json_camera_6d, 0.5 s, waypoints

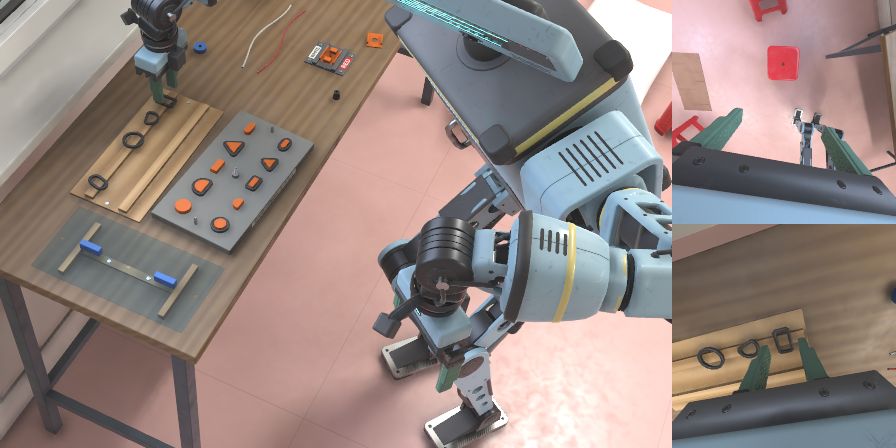R -338 -267 1981, -6 62 78, 45 -68 58, 39. L 116 166 1349, -7 62 78, -44 -72 53, 110. Base. Camera 1456, 7 -62 -78
{"right": {"position": [-0.338, -0.267, 1.981], "rotation": [-0.892, -0.384, 0.237, 0.448, -0.683, 0.577], "gripper": 0.039}, "left": {"position": [0.116, 0.166, 1.349], "rotation": [-0.895, 0.307, -0.324, -0.441, -0.722, 0.533], "gripper": 0.110}, "base": [0.000, 0.000, 0.000]}

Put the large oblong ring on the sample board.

{"right": {"position": [-0.339, -0.254, 1.998], "rotation": [-0.905, -0.367, 0.215, 0.420, -0.692, 0.587], "gripper": 0.039}, "left": {"position": [0.116, 0.166, 1.349], "rotation": [-0.895, 0.307, -0.324, -0.441, -0.722, 0.533], "gripper": 0.110}, "base": [0.000, 0.000, 0.000]}
